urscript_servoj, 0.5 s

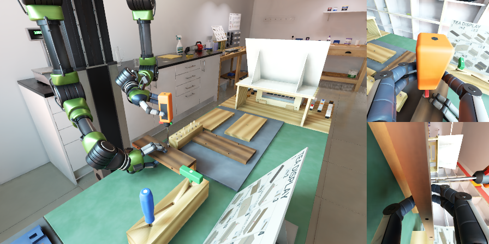R joints 14 -5 80 50 -74 -97, 476 -94 68, 35 93 -4, 0 4 100, 8, tips 0 -13 144, 12 12 145, -12 12 145. L joints -58 -9 114 -47 -46 154, 467 -55 237, 87 28 -40, 31 -95 2, 35, tips 0 27 145, 12 -25 144, -12 -24 144. Torso joints 727. Base. Camera 932 -538 534, -55 70 -46, 79 61 -1
servoj([0.2418, -0.0842, 1.3935, 0.8654, -1.2998, -1.6998]) # right
rq_move(239) # right
set_thumb([0.000, -0.013, 0.144]) # right
set_index([0.012, 0.012, 0.145]) # right
set_middle([-0.012, 0.012, 0.145]) # right
servoj([-1.0129, -0.1547, 1.9870, -0.8262, -0.8052, 2.6939]) # left
rq_move(184) # left
set_thumb([0.000, 0.027, 0.145]) # left
set_index([0.012, -0.025, 0.144]) # left
set_middle([-0.012, -0.024, 0.144]) # left
set_torso([0.727])
set_base([0.000, 0.000, 0.0000])

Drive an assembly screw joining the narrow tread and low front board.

servoj([0.2403, -0.0816, 1.3926, 0.8658, -1.3036, -1.6995]) # right
rq_move(255) # right
set_thumb([0.000, 0.022, 0.122]) # right
set_index([0.012, -0.021, 0.125]) # right
set_middle([-0.012, -0.021, 0.125]) # right
servoj([-0.9998, -0.1684, 1.9772, -0.7882, -0.7752, 2.6702]) # left
rq_move(214) # left
set_thumb([0.000, -0.016, 0.119]) # left
set_index([0.012, 0.008, 0.131]) # left
set_middle([-0.012, 0.008, 0.131]) # left
